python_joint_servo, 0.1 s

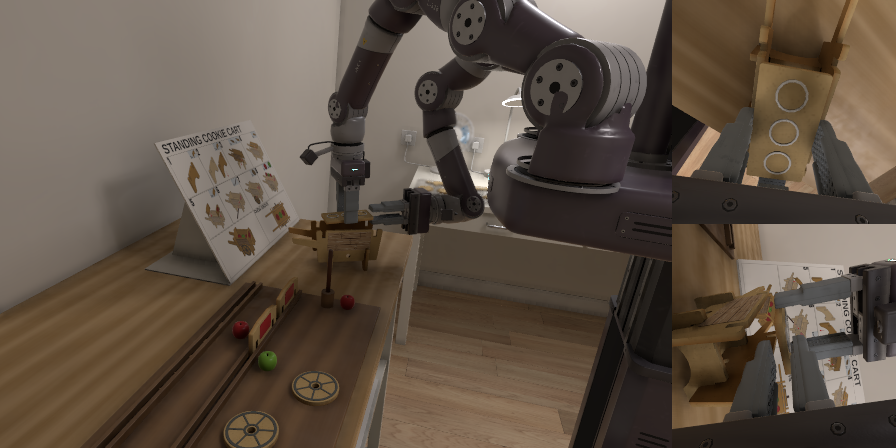R joints 23 68 48 96 -62 -103 62, 385 -118 117, 80 60 -6, 5 4 100, 17. L joints -34 64 -10 94 7 34 -116, 437 -78 121, -6 -4 -100, 60 -80 0, 52. Torso joints 856. Base. Camera 114 819 432, 34 -88 -33, -92 -38 7
right.servo_j([0.402, 1.180, 0.846, 1.683, -1.084, -1.790, 1.074])
right.gripper.move(0.017)
left.servo_j([-0.585, 1.114, -0.177, 1.643, 0.120, 0.585, -2.017])
left.gripper.move(0.052)
torso.move(0.856)
base.move(0.000, 0.000, 0.000)

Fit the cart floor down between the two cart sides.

right.servo_j([0.360, 1.180, 0.839, 1.681, -1.044, -1.805, 1.094])
left.servo_j([-0.586, 1.114, -0.177, 1.643, 0.121, 0.585, -2.017])
left.gripper.move(0.049)
